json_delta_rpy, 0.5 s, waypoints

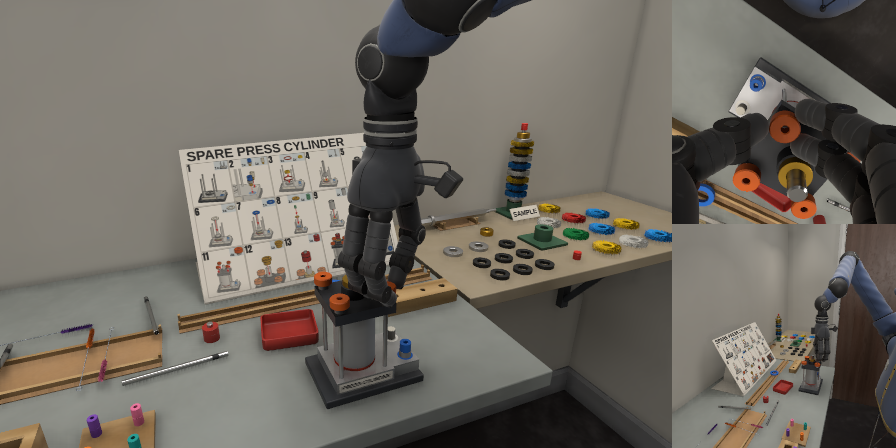R 487 63 961, 0 0 -100, -45 89 0, 19, tips 0 -24 176, 15 18 178, -15 16 178. Base. Camera 56 308 1234, 86 -36 -36, -39 -92 -2

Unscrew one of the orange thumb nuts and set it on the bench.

{"arm": {"position": {"x": 1.8, "y": -0.1, "z": 1.4}, "rotation": {"roll": -0.2, "pitch": 0.3, "yaw": 24.0}, "grip": 0.00, "thumb": {"thumb_x": 0.0, "thumb_y": 17.8, "thumb_z": -6.6}, "index": {"index_x": 0.0, "index_y": -12.4, "index_z": -5.6}, "middle": {"middle_x": 0.0, "middle_y": -12.9, "middle_z": -5.2}}, "base": {"forward": 0.1, "left": 0.0, "turn_left": 0.0}}
